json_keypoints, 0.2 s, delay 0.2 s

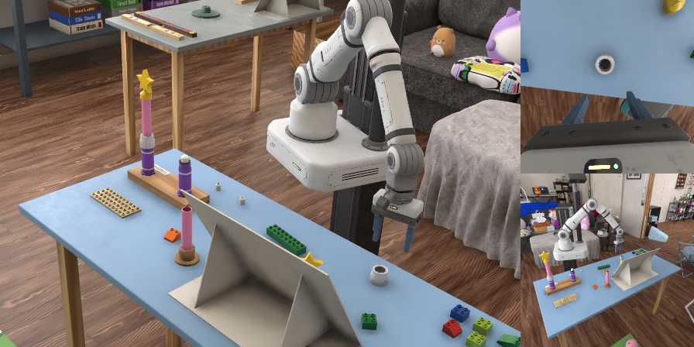R 145 554 88, 1 0 -100, 53 -85 0, 70. Camera 1112 1711 1035, -40 -79 -47, -90 44 5
{"arm": {"points": [144.2, 553.5, 208.4, 120.9, 592.0, 88.5, 168.8, 515.9, 88.4]}}

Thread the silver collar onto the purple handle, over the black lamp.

{"arm": {"points": [150.8, 557.0, 204.0, 127.4, 595.6, 84.1, 175.3, 519.5, 84.0]}}
